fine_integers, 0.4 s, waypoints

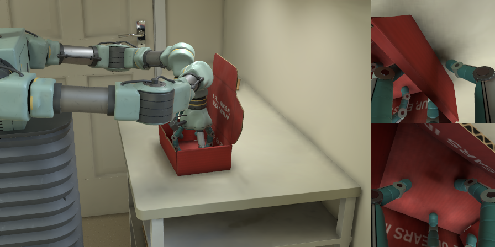R 561 -19 17, 0 1 -100, -5 100 1, 78, tips 0 -48 146, 41 23 146, -40 24 146. L 566 111 34, 5 -16 -99, -5 98 -17, 47, tips 0 33 147, 28 -17 147, -25 -16 147. Base. Camera 257 -1328 641, 19 91 -37, 98 -21 0
56118,-1895,1678,861,-31402,-163,7833,0,-4775,14601,4083,2333,14597,-4035,2357,14590,56587,11084,3356,-821,30837,-2557,4739,0,3253,14704,2812,-1663,14679,-2546,-1564,14683,0,0,0

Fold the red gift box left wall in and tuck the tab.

56030,-1909,196,952,-31412,-11,8639,0,-4883,14642,4363,2873,14803,-4426,2723,14772,57539,11413,2335,-769,30575,-64,3150,0,2627,14453,1351,-804,14358,-1536,-907,14334,-2,13,0
